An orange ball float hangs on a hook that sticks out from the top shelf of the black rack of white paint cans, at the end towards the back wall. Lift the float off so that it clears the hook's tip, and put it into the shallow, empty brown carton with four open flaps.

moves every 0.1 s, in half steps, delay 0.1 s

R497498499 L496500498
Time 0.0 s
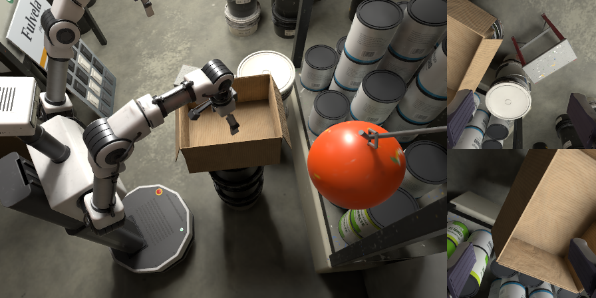C564 R482705373500600500444500583096e416651329 L413675477500600500444500583096e355657437

R497494499 L496496498
R497486499e508490505 L496484498e508492505
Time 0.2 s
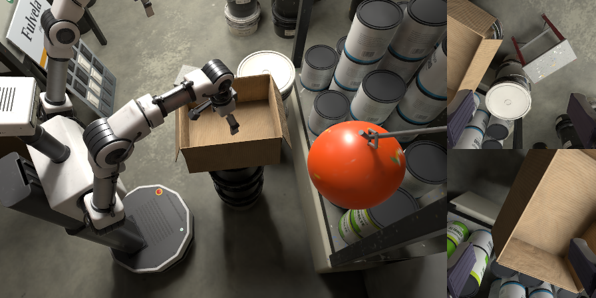C564 R482705373500600500444500583096e416651329 L413675476500600500444500583096e355657437

R498472497e507474503 L496472498e508476505
R496458498e507464503 L496458498e508466505
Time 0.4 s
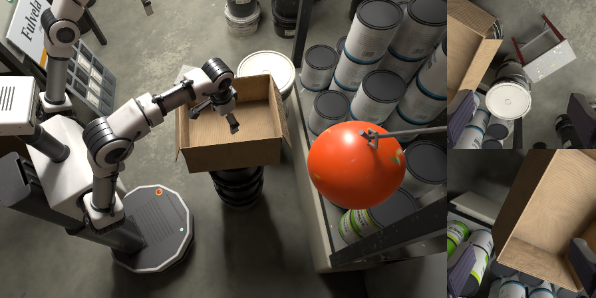C564 R482703374500600500444500583096e416650329 L413673477500600500444500583096e355656437

R496448498e508462505 L496448498e515470510
R497444499e508460505 L498444497e519470512
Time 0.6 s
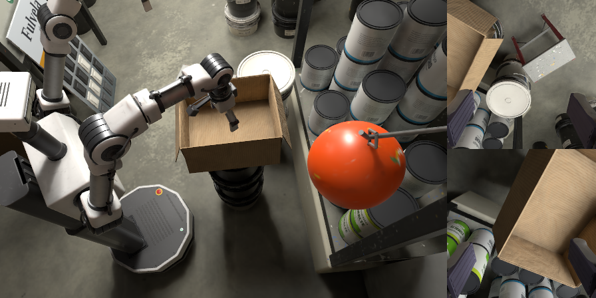C564 R482698373500600500444500583096e416646329 L413668476500600500444500583096e355652437

R499450498e508460505 L499452498e512466509
R499454498e508460505 L497456499e509464506
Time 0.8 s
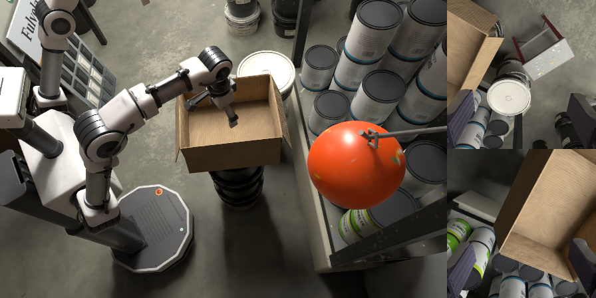C564 R482692373500600500444500583096e416642329 L413662476500600500444500583096e356648438

R497454499e508460505 L496456498e508462505
R496456498e506460506 L496456498e508464505
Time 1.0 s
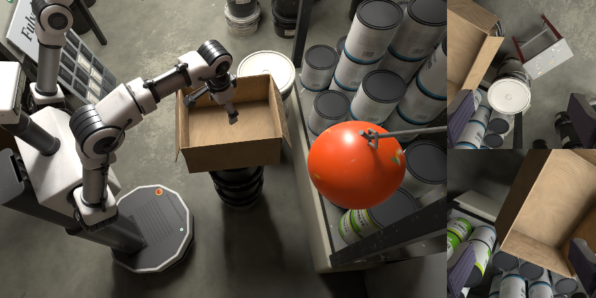C564 R483687373500600500444500583096e416635329 L413656477500600500444500583096e356641438

R496456498e507460503 L496456498e507462503
R496456498e508460505 L496456498e508462505
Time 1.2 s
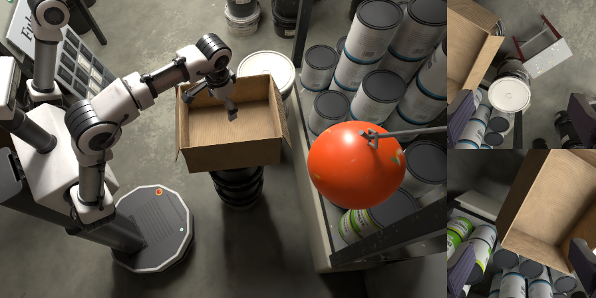C564 R482683373500600500444500583096e416632329 L413653477500600500444500583096e356639438

R497456499e508460505 L496456498e508462505
R499456498e508462505 L496458498e508464505
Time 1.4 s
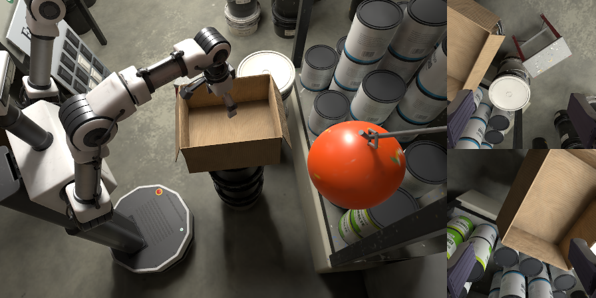C564 R482679373500600500444500583096e416628329 L413648476500600500444500583096e356634438

R499456498e508462505 L496458498e507462503
R496462498e508462505 L496464498e503460501
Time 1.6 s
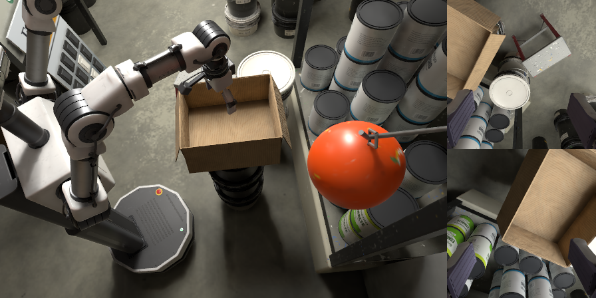C564 R483673373500600500444500583096e416621329 L413643477500600500444500583096e356628438

R496472498e505464504 L496472498e499458498
Re508480505 L496486498e500476500
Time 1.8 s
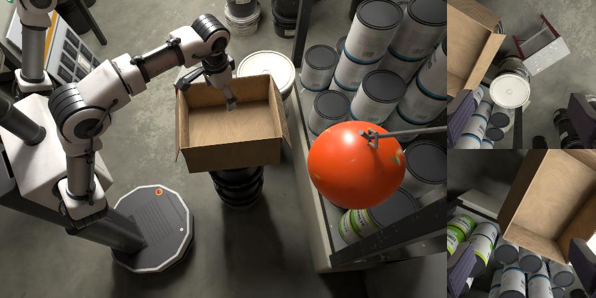C564 R482671373500600500444500583096e416619329 L413640477500600500444500583096e355625438

hold
hold
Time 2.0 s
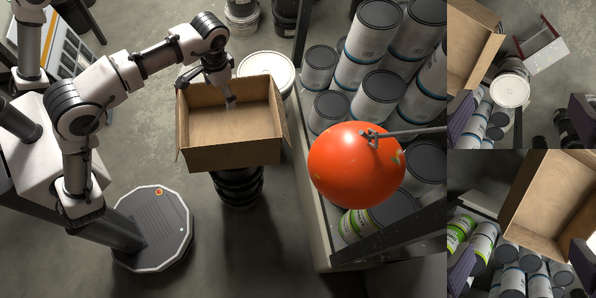C564 R482670373500600500444500583096e416615329 L413639476500600500444500583096e354621437

hold
R497496499
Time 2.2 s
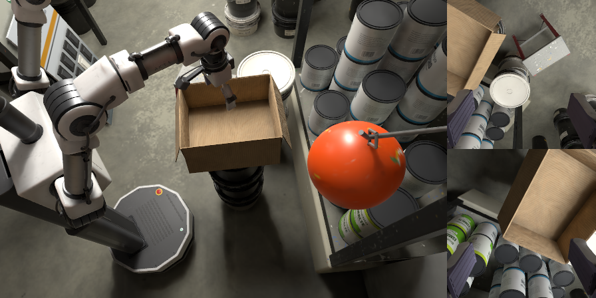C564 R482670373500600500444500583096e416616329 L413639477500600500444500583096e354621437

R496496498500500500460
R498490492501506495460
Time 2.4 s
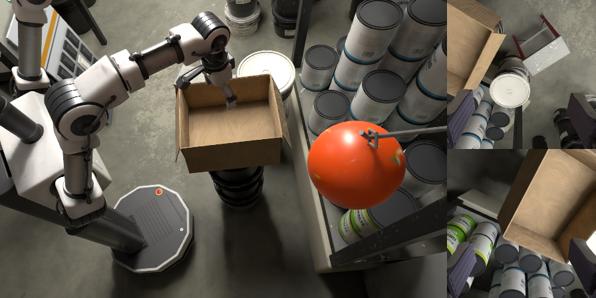C564 R483670374500600500444500583095e416616329 L413640477500600500444500583096e354621437

R500482484504512491462
R505466469506514487500 L495498496
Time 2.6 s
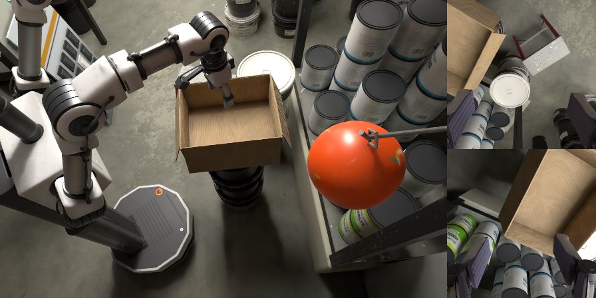C564 R483669373502600500446501584057e416615328 L413639477500600500444500583096e354621437

R510448454505516485500
R515434440504516484500
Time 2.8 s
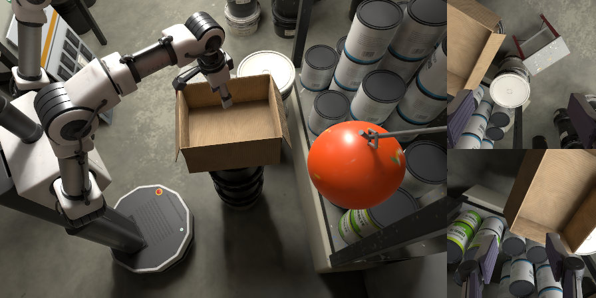C564 R484665370507600502451501587053e414614325 L413639477500600500444500583096e354621437

R519424430502516485500
R521420427502516485500
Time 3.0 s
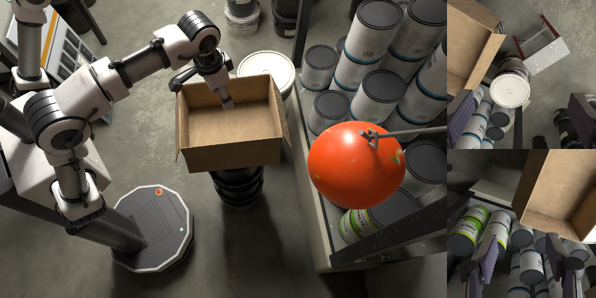C564 R485658363513599503456503590053e412612320 L413639476500600500444500583096e354621437

R524418427502516485500
R524418427502514485500
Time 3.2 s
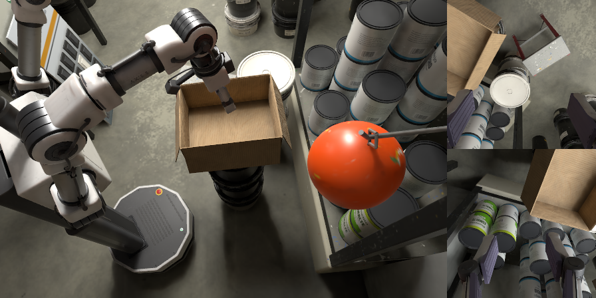C564 R489647353519598504463504593053e411610312 L413639476500600500444500583096e354621437

R524418427501514483500
R524418427502514480500
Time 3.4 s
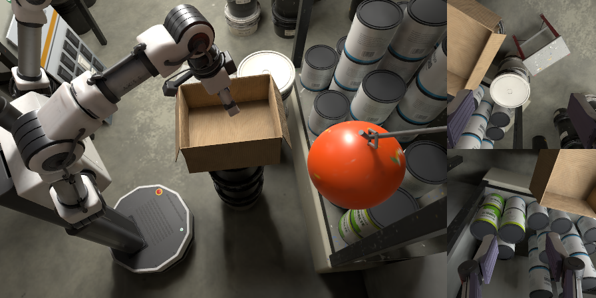C564 R491641348523597504466504594053e411610309 L413639476500600500444500583096e354621437

R524418427502514480500
R524420427502514480500
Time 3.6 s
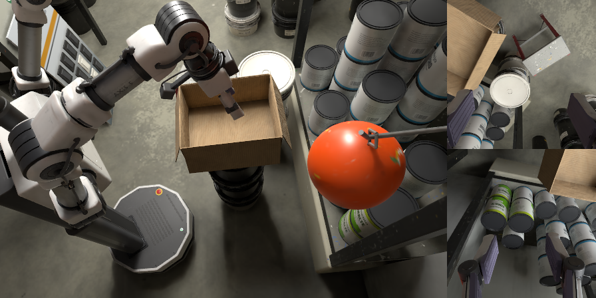C564 R494633340530595504471505596053e411610305 L413639476500600500444500583096e354621437

R527420428503512477500
R529420429502512473500
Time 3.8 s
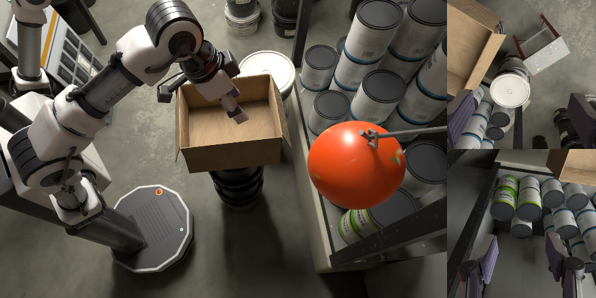C564 R497623331539592504478506597053e413611301 L413639476500600500444500583096e354621437

R532422429502510473500
R534424428503510470500
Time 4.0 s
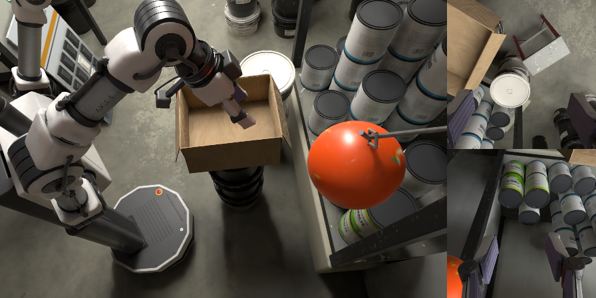C564 R500617325546589503481506598053e413611299 L413639476500600500444500583096e355621437

R536424429504508467500
R539424430503506463500
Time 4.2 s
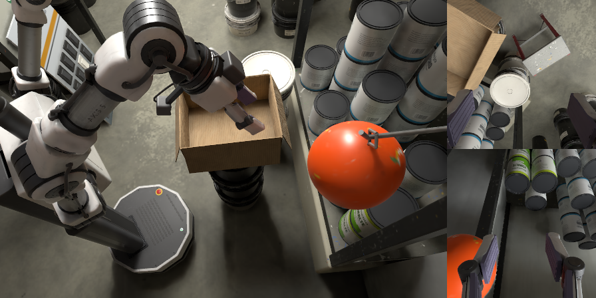C564 R505607316557582503485506599053e415612296 L413639476500600500444500583096e355621437

R542426430502504461500
R547428432502504461500
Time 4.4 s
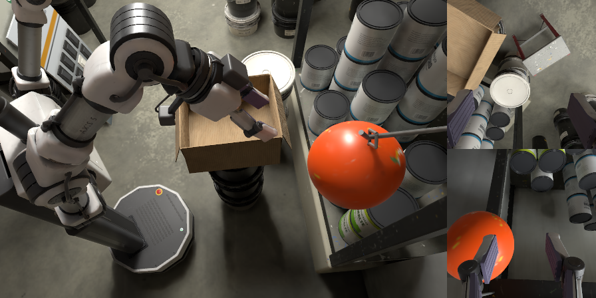C564 R508601311564576503487506599053e416612295 L413639476500600500444500583096e355621437

R555432432504502460500
R564442440505502462500
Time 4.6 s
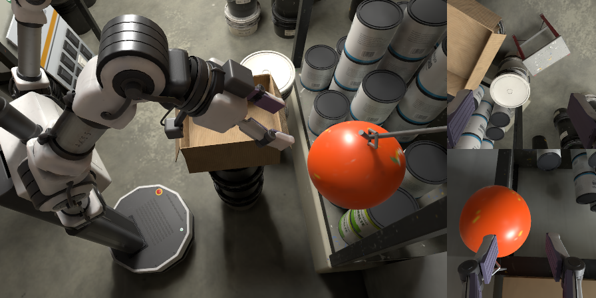C564 R515593301576565504489506599053e420614292 L413639476500600500444500583096e355621437

R573452447505502462500
R574470460504500465500
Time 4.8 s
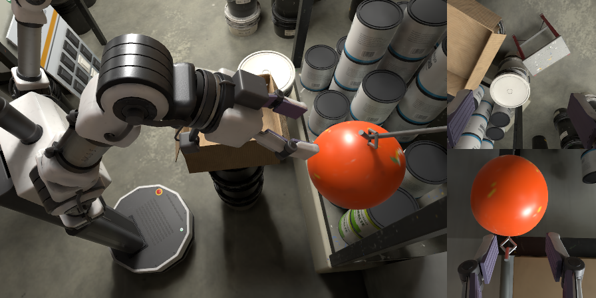C564 R521589297582557505490505599053e422616292 L413639476500600500444500583096e355621437

R568486477505498469500
R548496490504498476500
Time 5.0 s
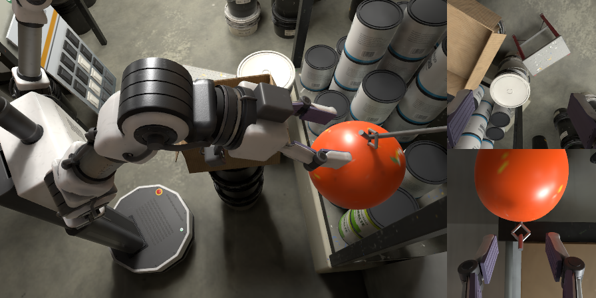C564 R530587293589546507490504599053e427619290 L413639476500600500444500583096e355621437

R527500498504500484500
R508500505503500489500
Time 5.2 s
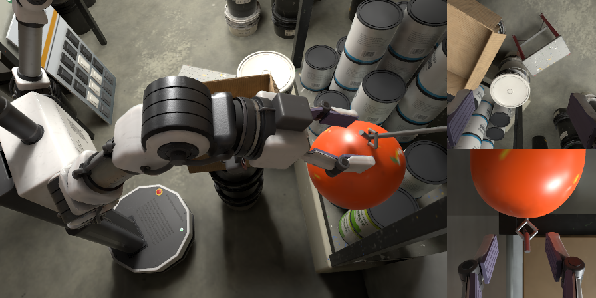C564 R534587292591540507491503599053e427619287 L413639476500600500444500583096e354621437

hold
hold
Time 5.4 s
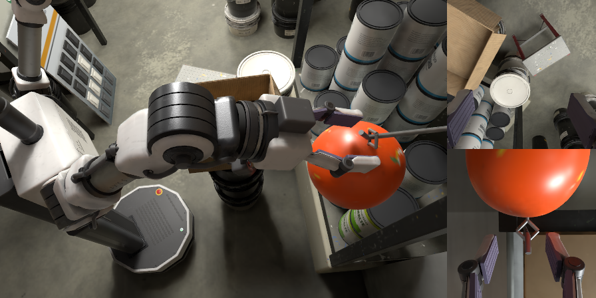C564 R535587292592538508491503600053e426619286 L413639476500600500444500583096e354621437

hold
R498500501
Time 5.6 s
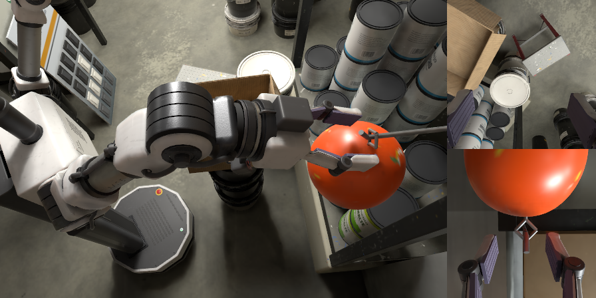C564 R534587293592538508491503600053e425618285 L413639476500600500444500583096e354621437

hold
R493498500
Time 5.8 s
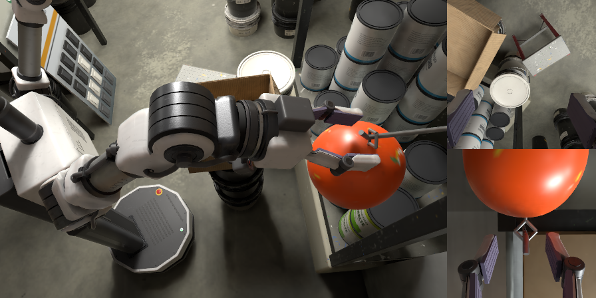C564 R535587293592538508490503599053e425619285 L413639476500600500444500583096e355621437

R488496500
hold
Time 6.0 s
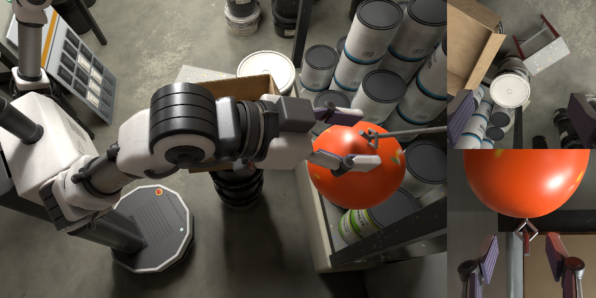C564 R535587292592538508490503599053e425618285 L413639476500600500444500583096e355621437

hold
R497498502
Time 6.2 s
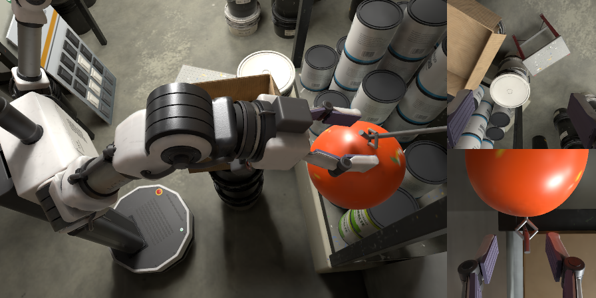C564 R534587292592538508490503599053e425618285 L413639476500600500444500583096e354621437

hold
R499500503
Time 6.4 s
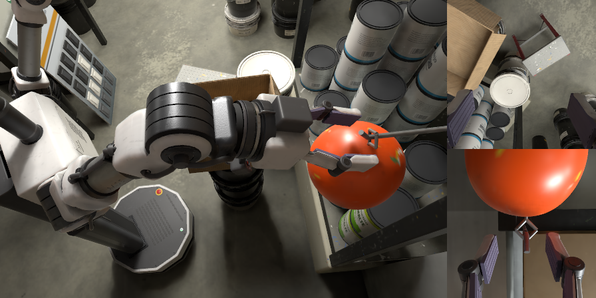C564 R534587292592538508490503599053e425618285 L413639476500600500444500583096e355621437

R503502505502500499500
R509506506
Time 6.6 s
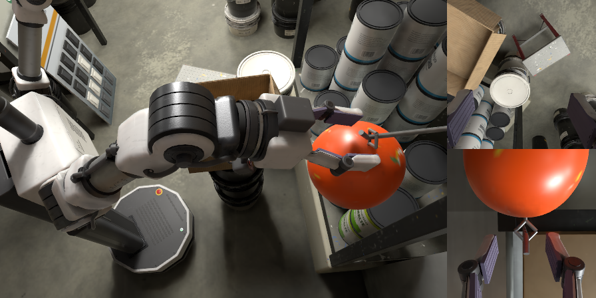C564 R535587293592538508490503599053e425618285 L413639476500600500444500583096e355621437

R520510509502500499500
R525514511
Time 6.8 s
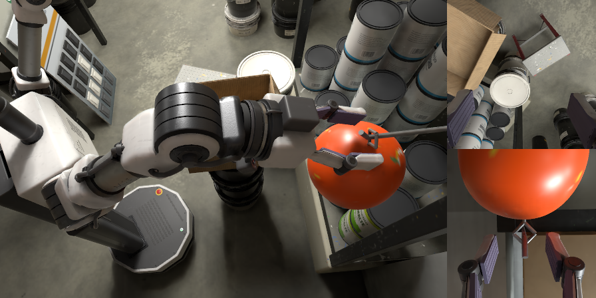C564 R537588293592538508490502600053e426619286 L413639476500600500444500583096e355621437

R521512508
R512506504502502499470
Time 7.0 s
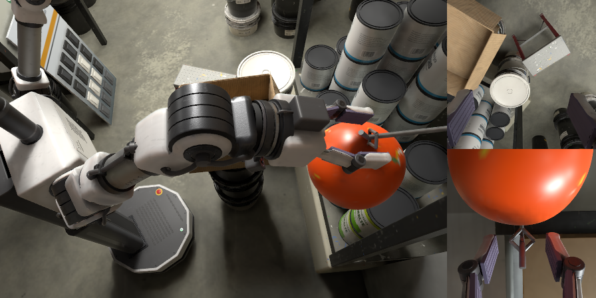C564 R541590294592538508490502600053e430621288 L413639476500600500444500583096e355621437

R500498500
R493494500
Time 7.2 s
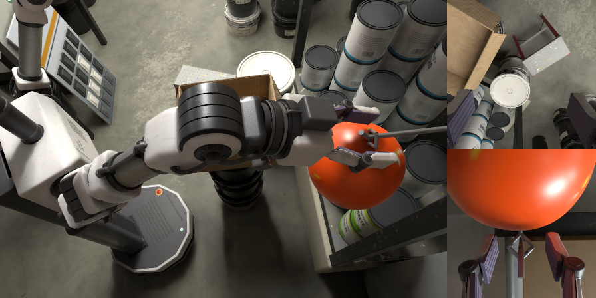C564 R542591295592538508491501600040e431621289 L413639476500600500444500583096e354621437

hold
hold
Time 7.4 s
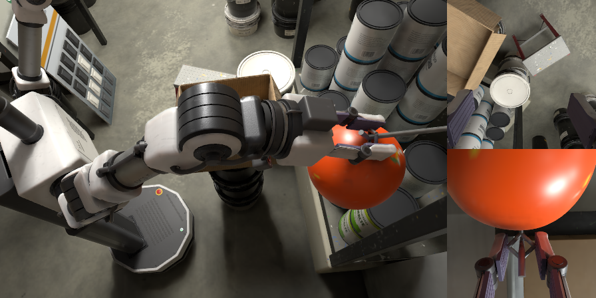C564 R541590294592538508491501600029e432622289 L413639476500600500444500583096e354621437

hold
R494496501500500500492
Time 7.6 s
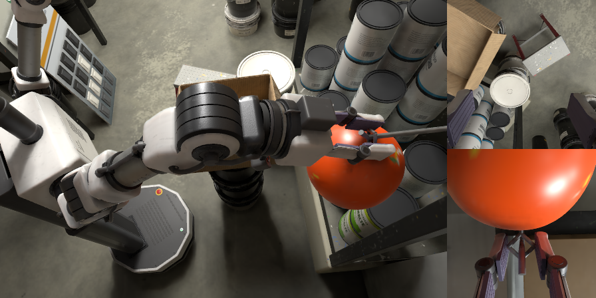C564 R541590294592538508491501600029e432622289 L413639476500600500444500583096e354621437

R489492502
R484488500
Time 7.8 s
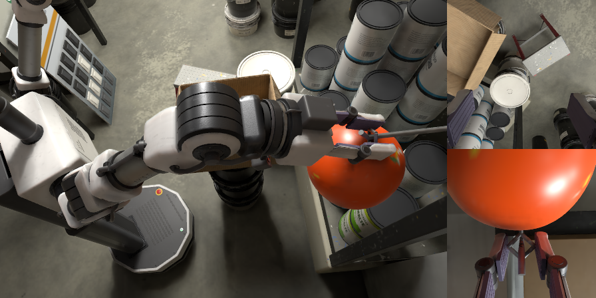C564 R541590294592538508491501600029e432622290 L413639476500600500444500583096e355621437

R476484498
R468482498498500501500
